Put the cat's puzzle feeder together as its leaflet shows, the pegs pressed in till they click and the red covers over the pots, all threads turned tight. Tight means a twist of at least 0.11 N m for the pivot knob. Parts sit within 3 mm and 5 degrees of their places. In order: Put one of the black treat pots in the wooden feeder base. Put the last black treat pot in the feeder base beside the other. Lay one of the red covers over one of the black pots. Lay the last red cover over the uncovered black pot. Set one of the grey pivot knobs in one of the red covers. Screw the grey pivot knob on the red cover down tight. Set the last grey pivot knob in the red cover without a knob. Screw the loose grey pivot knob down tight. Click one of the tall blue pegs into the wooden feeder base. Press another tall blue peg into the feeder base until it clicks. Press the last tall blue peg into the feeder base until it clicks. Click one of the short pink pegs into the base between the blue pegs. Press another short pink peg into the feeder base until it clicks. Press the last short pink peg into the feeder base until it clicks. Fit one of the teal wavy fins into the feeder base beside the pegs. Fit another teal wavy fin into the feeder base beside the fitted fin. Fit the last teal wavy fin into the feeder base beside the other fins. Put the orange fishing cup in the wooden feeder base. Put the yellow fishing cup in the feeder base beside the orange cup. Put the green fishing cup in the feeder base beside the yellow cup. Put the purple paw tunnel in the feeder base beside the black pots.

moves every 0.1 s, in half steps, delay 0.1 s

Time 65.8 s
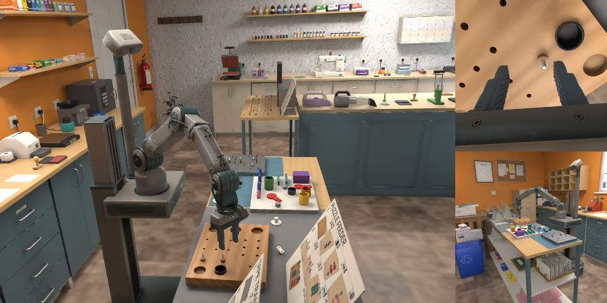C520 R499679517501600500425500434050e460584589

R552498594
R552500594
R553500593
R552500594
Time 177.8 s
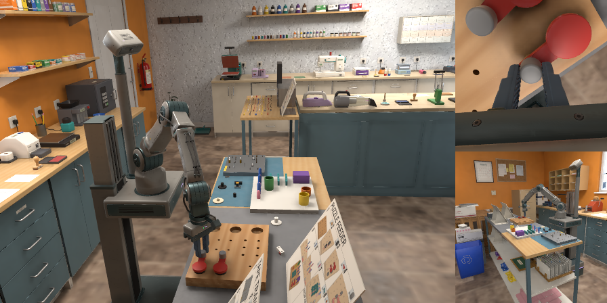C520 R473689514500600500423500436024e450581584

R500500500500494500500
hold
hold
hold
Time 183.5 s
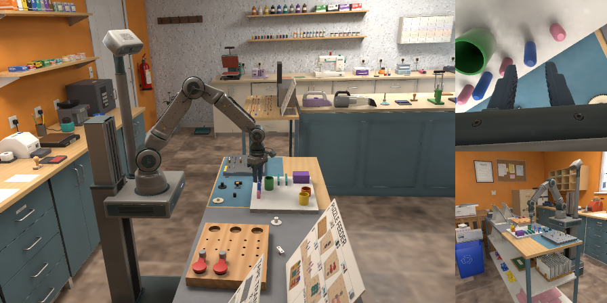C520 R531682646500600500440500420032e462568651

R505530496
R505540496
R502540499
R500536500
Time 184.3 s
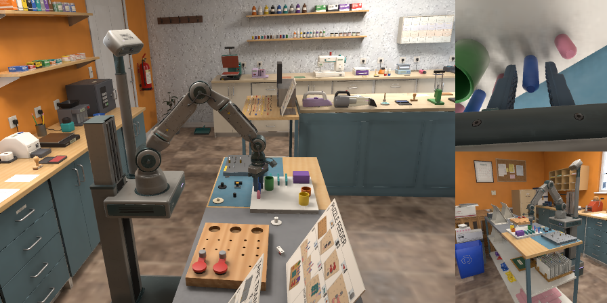C520 R532694646500600500440500420032e469574651

R500498500500500500478
hold
R500500500
hold
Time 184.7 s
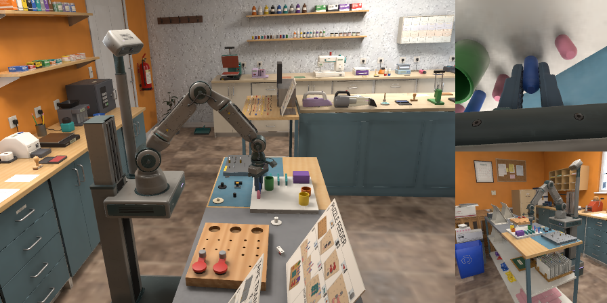C520 R532694646500600500440500420016e469574651

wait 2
R500472500
R500442497
R498420484
R498414468
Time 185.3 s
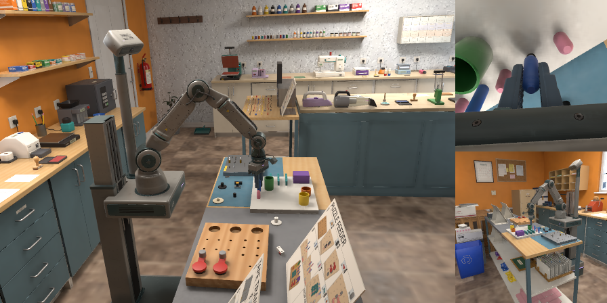C520 R532688646500600500440500420016e466571651

R496430440498502501500
R493454414
R493478401
R493494394
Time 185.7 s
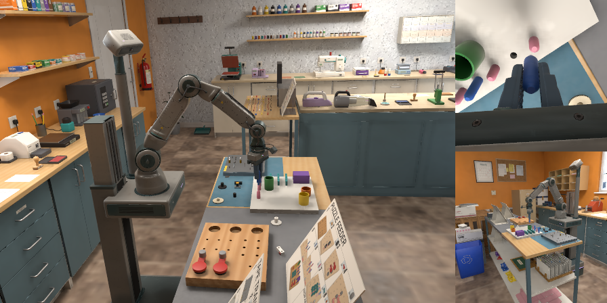C520 R531673631500600500439500421016e458565643

R493500394500502500500
R494500395
R494500395500502500500
R493500394
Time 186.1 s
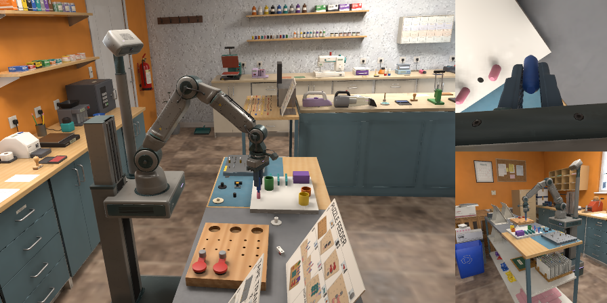C520 R529672610500600500438500421016e459565636

R493500394
R492500397500502500500
R492500397
R493500394
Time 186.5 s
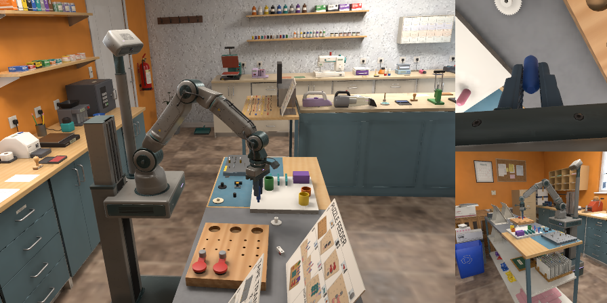C520 R527672584500600500437500422016e462569623

R493500394499502498500
R494500395
R494502395
R494508395500502500500
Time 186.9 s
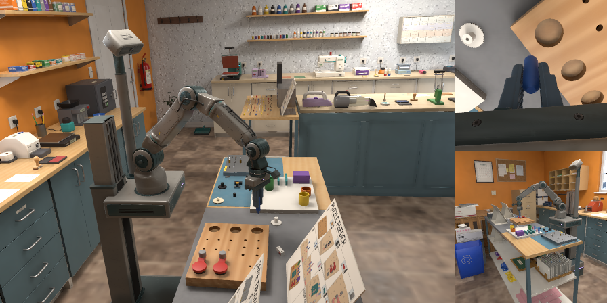C520 R525672561500600500437500422016e465575611

R493524404
R494542418
R498552448
R500550477
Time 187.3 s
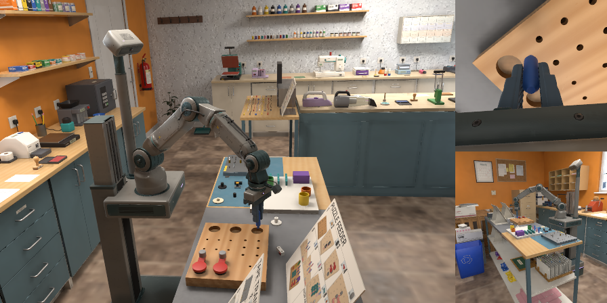C520 R523677543500600500436500423016e467583601

R499530496
R498510501
hold
hold
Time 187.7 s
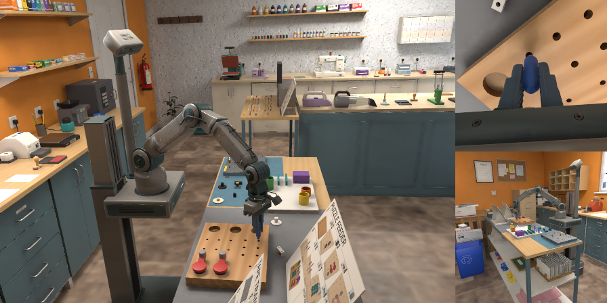C520 R523684540500600500436500423016e469586599

hold
R501504502
R502508503
R502512503
R501512502
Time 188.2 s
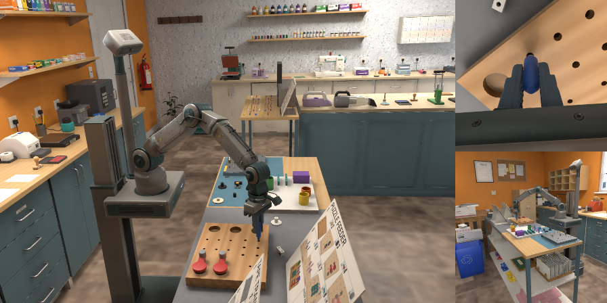C520 R523685541500600500436500423016e469587599

R500510500
R500510500
R500510500
R500512500
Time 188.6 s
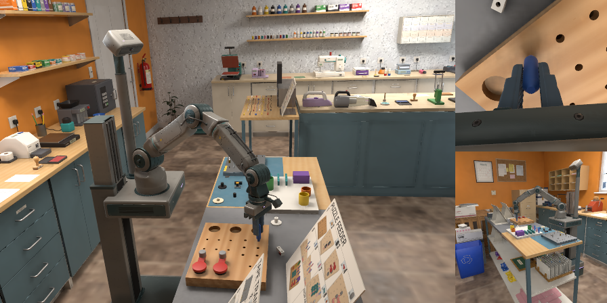C520 R523688541500600500436500423016e470588598

R500516500
R500518500
R500518500
R500520500
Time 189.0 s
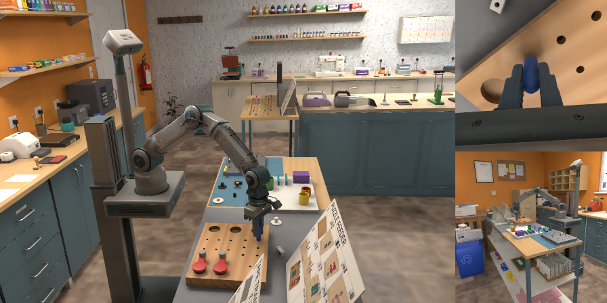C520 R523689541500600500436500423016e470588598

R500524500
R500522500
R500500500
hold
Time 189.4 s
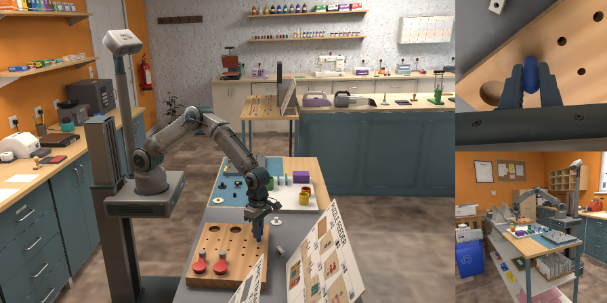C520 R523690541501600500436500423016e471589597

hold
hold
hold
hold
R500500500500500500511
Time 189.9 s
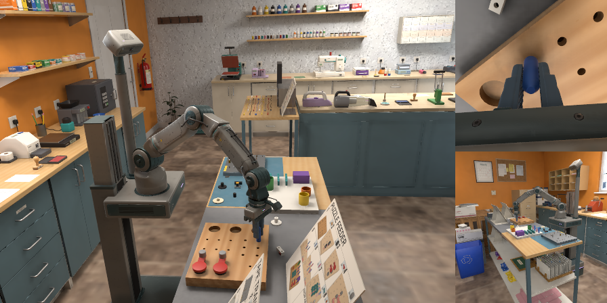C520 R523690541500600500436500423016e470589598

hold
hold
hold
R500490500
R500462500
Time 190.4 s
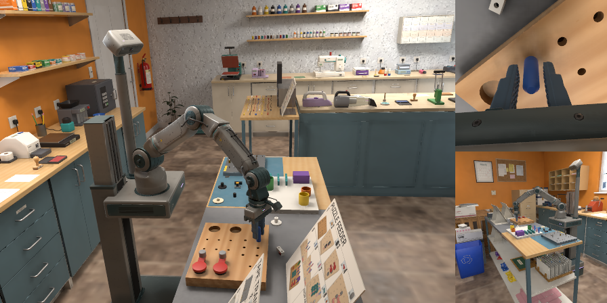C520 R523690541500600500436500423027e470589598

R493440511
R476434534
R464446561
R463470585
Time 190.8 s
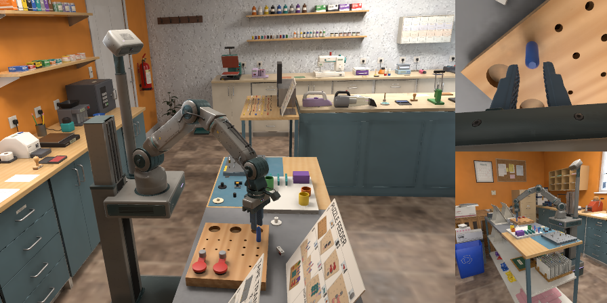C520 R520678546501600500436500423027e464578605

R472492601
R487500607501498502500
R499500608
R509500608
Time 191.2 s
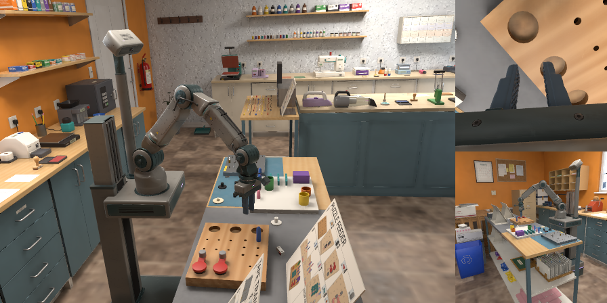C520 R516676568500600500437500423027e459568617

R514500608
R517500609500498500500
R519500608
R517500606
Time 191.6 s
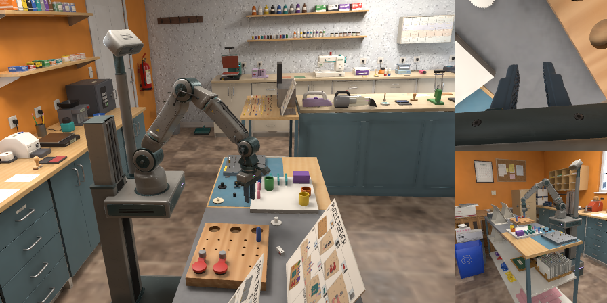C520 R519676588500600500437500422027e457565626

R520500606500500500505
R520500606
R520500606501498502500
R520500606
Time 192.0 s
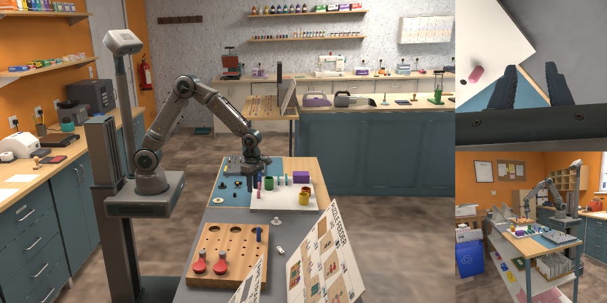C520 R523676612500600500437500422032e457564636

R520500606
R520500606
R520500606
R520500606
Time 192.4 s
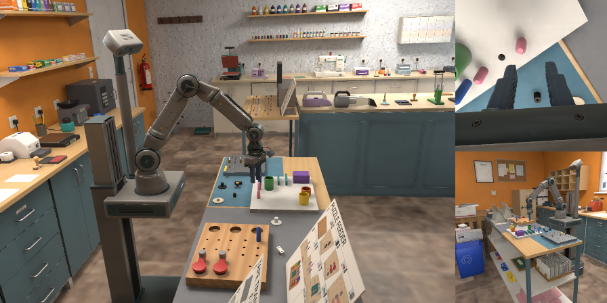C520 R528676635499600500438500422032e458565645

R519502605500498500500
R521508604
R519516592
R512528564
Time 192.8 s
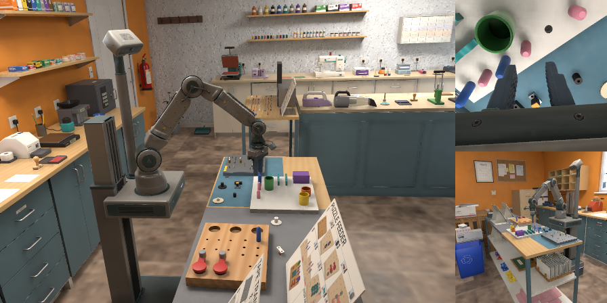C520 R534677661499600500439499421032e462569657

R506530536
R502516516
R501504504
hold
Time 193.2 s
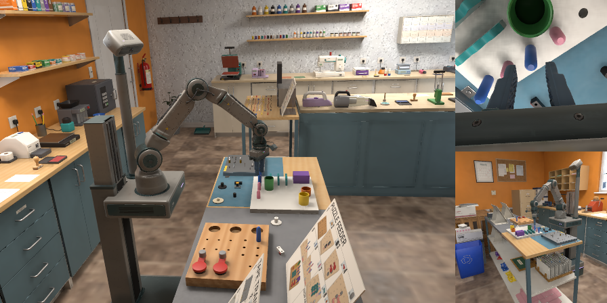C520 R535682668499600500439499421032e464571660

hold
hold
R499524498
R499550498
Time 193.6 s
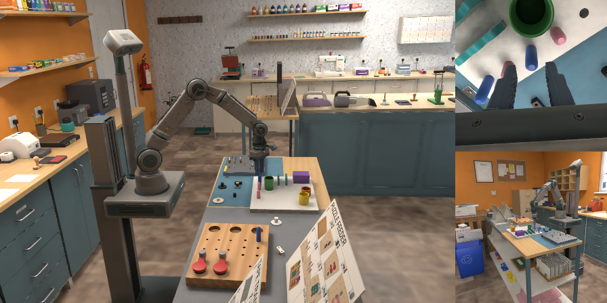C520 R535682668499600500439500421032e464571660

R500560500
R500550503
R498528501
hold
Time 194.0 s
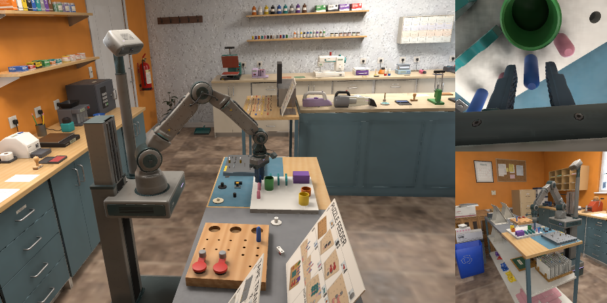C520 R535694668499600500439499421032e470577661

hold
R500498500499500498478
R502500499
hold
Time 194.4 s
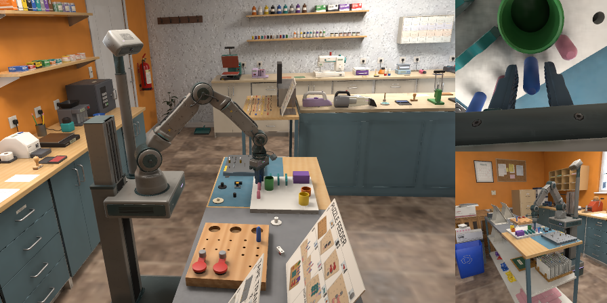C520 R535694668500600500439500421016e469576661

hold
hold
hold
R500472500
R499440498
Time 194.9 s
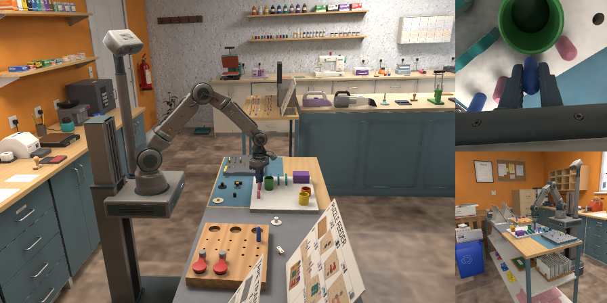C520 R535694668500600499439499421016e468575661

R497414492
R498406481
R497418451
R494440421
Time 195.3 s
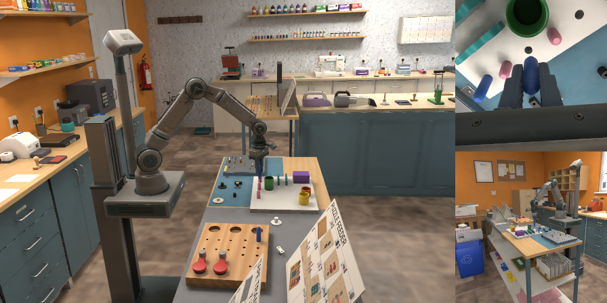C520 R535678666500600499439500421016e462569658

R492466402501500502500
R491486395
R491498392
R491500392500498500500
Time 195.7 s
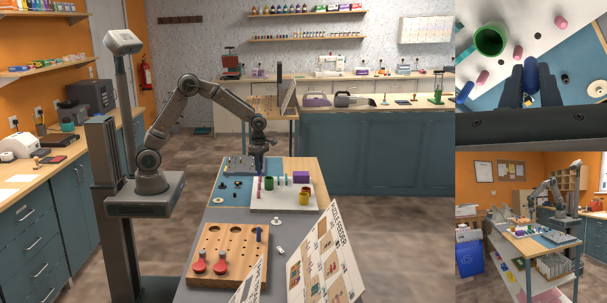C520 R532669644500600500439500421016e457564647

R491500392
R491500392
R491500392
R491502392
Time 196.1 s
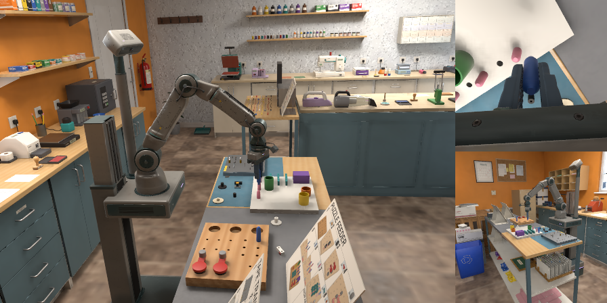C520 R530669620500600500440500420016e457564638

R491502392
R493500391
R491498392
R491500392
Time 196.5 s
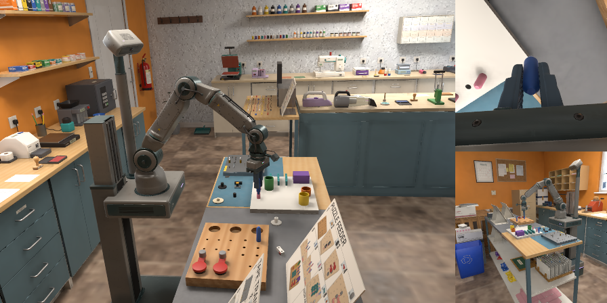C520 R528669596500600500440500420016e459566628

R491500392
R491500392
R491500392500498500500e517526454
R491500392
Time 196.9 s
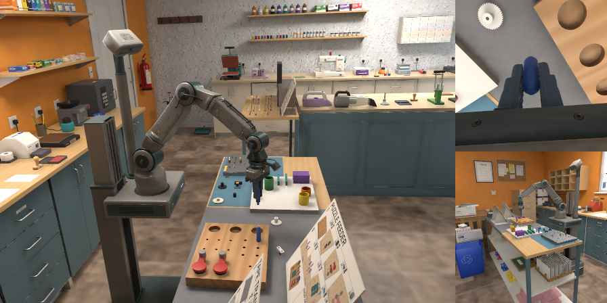C520 R526669573500600500440500420016e462571617

R491500392
R491500392
R493500391
R493500391
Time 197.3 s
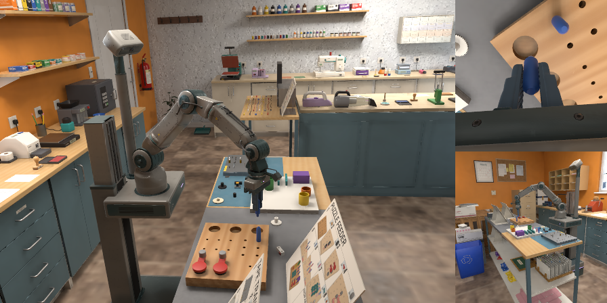C520 R524669552500600500441500420016e464576608

R491506392
R491516395
R493540411
R494562431
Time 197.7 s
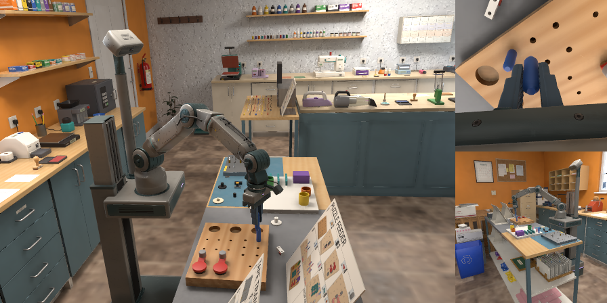C520 R521672526500600500441500419016e467592589

R497568461
R500558484
R500534497
hold
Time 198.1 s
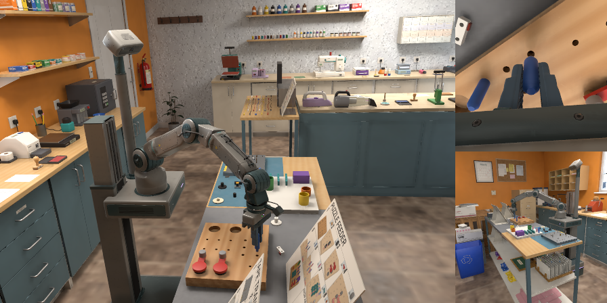C520 R520684518500600500441500419016e468599584

hold
hold
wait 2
R501504502
R501508502
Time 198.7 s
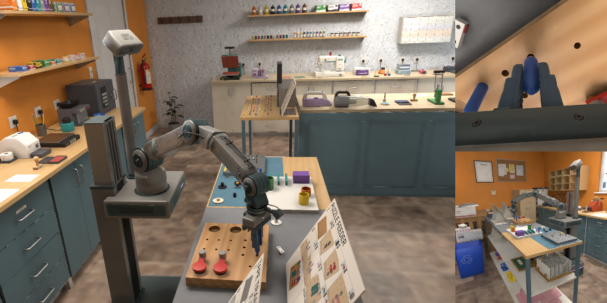C520 R520685518500600500441500419016e468599584

R500510500
R500510500
R498510501
R500510500
